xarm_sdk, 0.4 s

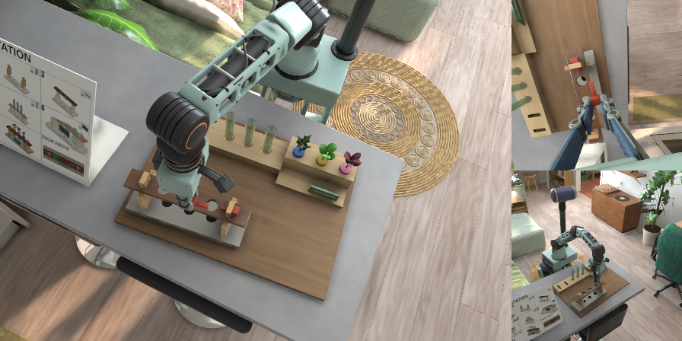R 630 -80 222, 0 0 -100, 100 9 0, 17. Base. Camera 893 77 974, -45 -6 -89, -34 94 10
arm.set_servo_cartesian([630.5, -80.2, 222.5, 180.0, -0.2, 95.2])
arm.set_gripper_position(104)
base.move(0.0, 0.0, 0.0)

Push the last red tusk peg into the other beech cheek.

arm.set_servo_cartesian([616.1, -175.5, 219.0, 179.6, 0.5, 93.5])
arm.set_gripper_position(0)
